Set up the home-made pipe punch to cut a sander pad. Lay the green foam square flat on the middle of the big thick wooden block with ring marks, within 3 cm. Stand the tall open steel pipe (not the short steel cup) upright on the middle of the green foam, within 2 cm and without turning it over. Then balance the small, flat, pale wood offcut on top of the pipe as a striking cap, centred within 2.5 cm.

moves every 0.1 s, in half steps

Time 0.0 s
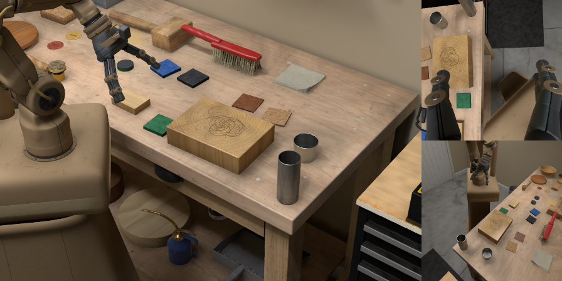C538 R449706569554579471440512421106t500437622i510562623m490562623e381655548

R503500497
R503504500499496504500t500506500i500495500m500495500
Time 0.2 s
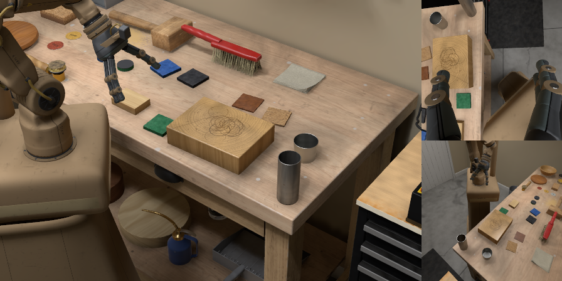C538 R449706569554579471441512420106t500437622i510562623m490562623e381655548

R504508504496492507500t500510500
R506516511492482514500t500504500i500496500m500496500
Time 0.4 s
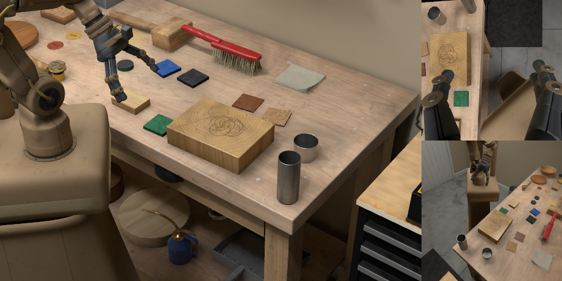C538 R449707570552581472444507418099t500444623i510558624m490558624e381654549

R508524521488470524500t500503499i500496499m500496499
R508532529484456534500t500502500i500496500m500496500
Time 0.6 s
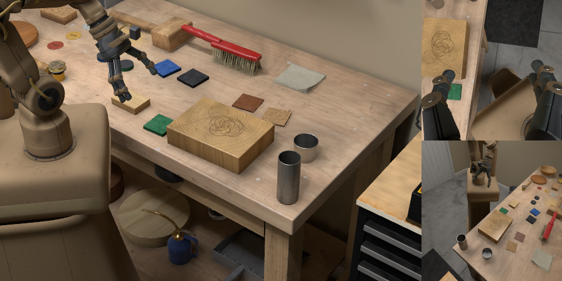C538 R450710573547585474455497411096t500444622i510555623m490555623e384653552

R509538534480444539500t500502500i500499500m500499500
R510540537481438540500t500506501i500495501m500495501
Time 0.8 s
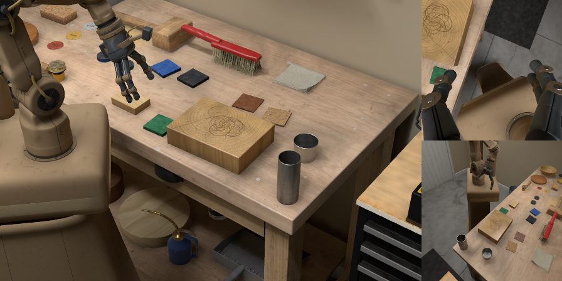C538 R451715577539589476478484404094t500446623i510554623m490554623e388651556

R509540534484434540500t500501500i500498500m500498500
R509538531487432537500t500505501i500495501m500495501
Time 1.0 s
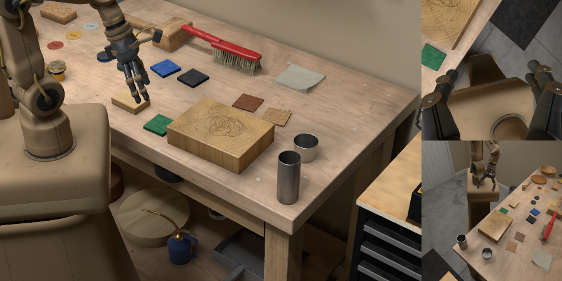C538 R451719581530593479505476403089t500448623i510552624m490552624e393650561

R508536529490432534500t500513501i500489501m500489501
R508534529492432534500t500498499i500501499m500501499
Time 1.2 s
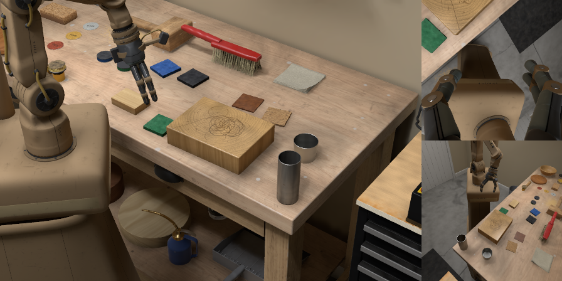C538 R452723585523596482533475409077t500455624i510546624m490546624e398650564

R508534529495434531500
R508534529498434528500
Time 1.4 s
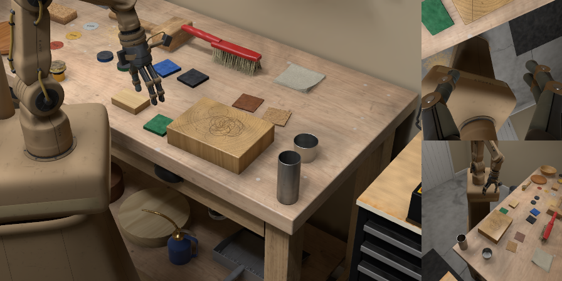C538 R452727588515598485558479421087t500449623i510550623m490550623e403651568

R508532529502432527500
R506532528506432525500i500502500m500502500
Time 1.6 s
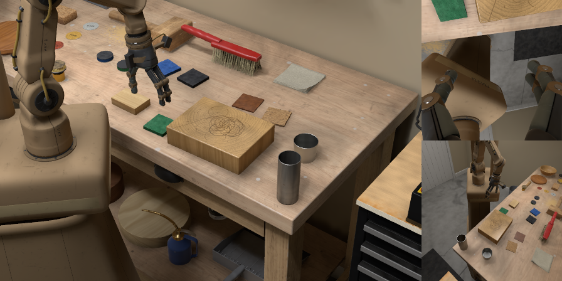C538 R453731592508599489578487439091t500447622i510552623m490552623e407651571

R506534528508432524500
R508534527510432521500
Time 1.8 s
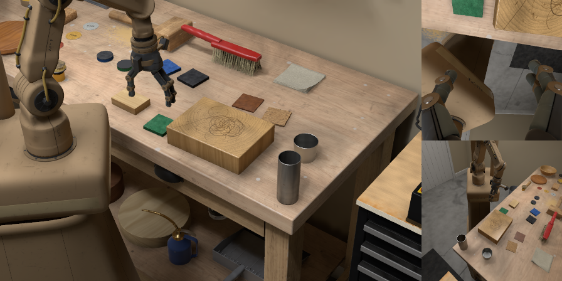C538 R453735595501600493592496461092t500447622i510553623m490553623e412653573

R509534528513434521500
R508534529516434518500
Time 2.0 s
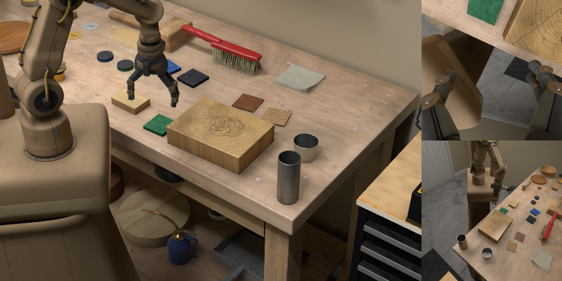C538 R454739599495600497599505485092t500447622i510553623m490553623e416655576

R506536528519434515500
R507536531522434512500
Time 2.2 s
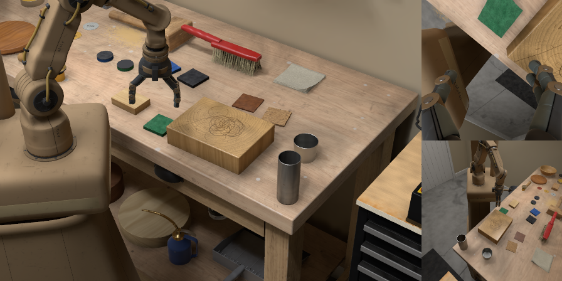C538 R454743603489599503599511511092t500447622i510553623m490553623e421657578

R508538532523434511500
R507542534524436506500
